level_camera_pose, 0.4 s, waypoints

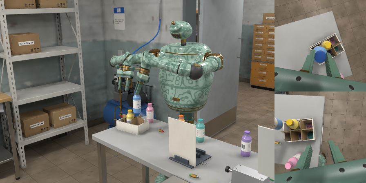R -111 523 2006, -18 93 -31, -87 0 48, 44. L -17 499 1816, -36 93 -9, -22 1 98, 27. Base. Camera 765, -1 26 96, 100 3 0
R472631751482593469413500548044 L496625704464593491478501598027 B500500500

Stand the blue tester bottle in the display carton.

L496644703464593492478500598021
